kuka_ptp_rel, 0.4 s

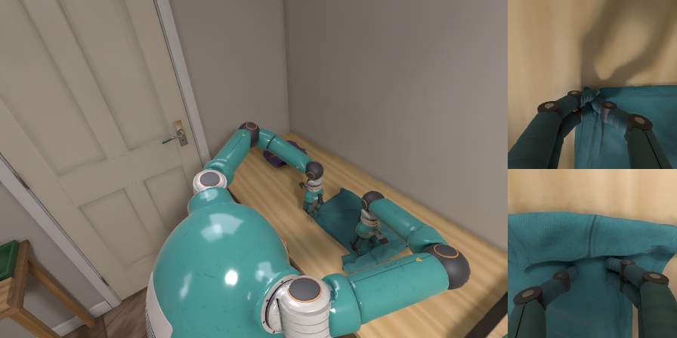R joints 104 44 -85 92 87 -76 -101, 509 -63 779, 0 0 -100, -99 12 0, 36, tips 0 -27 146, 12 26 147, -12 26 146. L joints 108 64 -98 107 -91 65 67, 483 186 778, 1 1 -100, 100 1 1, 0, tips 0 8 145, 12 -4 146, -12 -4 146. Torso joints 405. Base. Camera -89 -435 1654, 36 72 -59, 84 -52 -12

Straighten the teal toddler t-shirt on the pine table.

R: PTP_REL {A1 -0.70, A2 2.21, A3 0.05, A4 1.73, A5 -0.32, A6 0.29, A7 -0.53}
R: GRIP(36.8)
L: GRIP(0.2)
